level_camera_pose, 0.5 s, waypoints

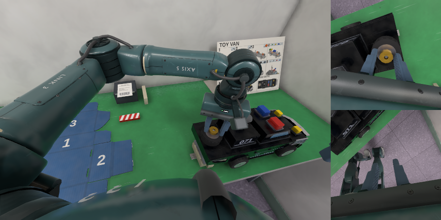R 328 237 110, 0 100 1, 97 0 -24, 31. L 154 344 248, 0 100 -1, -95 0 31, 36. Base. Head 16 46. Camera 513, 0 72 70, 100 0 0
R582559277500600501597500476031 L539586312500600499405500531036 B500500500 E500500

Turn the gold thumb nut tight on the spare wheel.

L539586312500600499432499427036 E499500
